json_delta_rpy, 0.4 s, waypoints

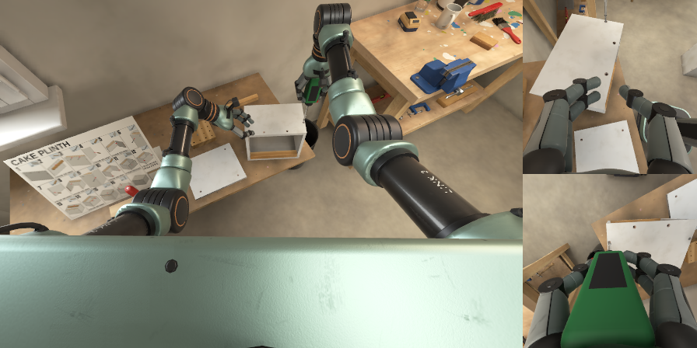R 662 -161 345, -1 0 -100, -7 100 0, 35, tips 0 -27 145, 12 25 146, -12 25 146. L 597 48 256, 17 -70 -69, -97 -24 0, 25, tips 0 22 146, 12 -21 146, -12 -21 146. Base. Camera 115 1 894, 42 0 -91, 1 -100 0

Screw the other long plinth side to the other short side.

{"right": {"position": {"x": -0.3, "y": 0.1, "z": -2.5}, "rotation": {"roll": 0.1, "pitch": 0.2, "yaw": 0.0}, "grip": 0.16, "thumb": {"thumb_x": 0.0, "thumb_y": 42.1, "thumb_z": -22.1}, "index": {"index_x": 0.0, "index_y": -34.8, "index_z": -15.9}, "middle": {"middle_x": 0.0, "middle_y": -35.8, "middle_z": -17.8}}, "left": {"position": {"x": 1.0, "y": 0.4, "z": -1.9}, "grip": 0.21, "thumb": {"thumb_x": 0.0, "thumb_y": 0.3, "thumb_z": 0.1}, "index": {"index_x": 0.0, "index_y": -0.8, "index_z": 0.7}, "middle": {"middle_x": 0.0, "middle_y": -0.3, "middle_z": 0.3}}}
